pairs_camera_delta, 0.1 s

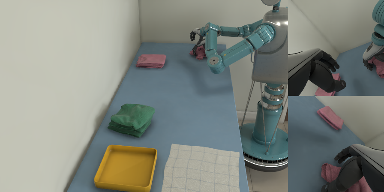R 446 -327 2303, 4 86 52, -95 -13 30, 77, tips 15 0 124, 21 92 126, 4 93 126. L 372 -395 2109, -12 62 77, 52 70 -48, 37, tips 15 -21 124, 21 -73 125, 4 -73 125. Base. Camera 966, -4 -86 -52

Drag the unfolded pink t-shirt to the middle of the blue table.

R: position x=+2 y=+12 z=+7 grip=-9 thumb thumb_x=+0 thumb_y=+5 thumb_z=+0 index index_x=+0 index_y=-4 index_z=+0 middle middle_x=+0 middle_y=-4 middle_z=+0 | L: position x=+0 y=+0 z=+0 index index_x=+0 index_y=+0 index_z=-1 middle middle_x=+0 middle_y=+0 middle_z=+0 | base forward=+0 left=+0 turn_left=+0.0
